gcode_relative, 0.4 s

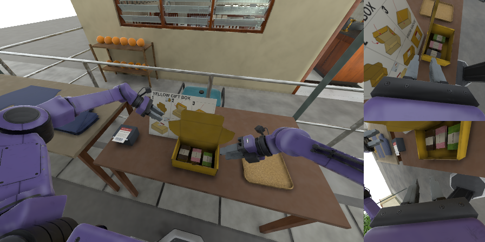R 440 -92 266, 5 72 -69, 5 -69 -72, 30. L 609 242 249, 12 -73 -67, -99 -13 -3, 30. Base. Camera 130 18 727, 69 16 -71, 22 -98 0

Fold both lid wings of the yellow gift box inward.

T1 G91 G1 X0.1 Y0.0 Z0.8
T2 G91 G1 X11.2 Y-10.6 Z-19.1 A1.7 B1.8 C-5.6 S29.9
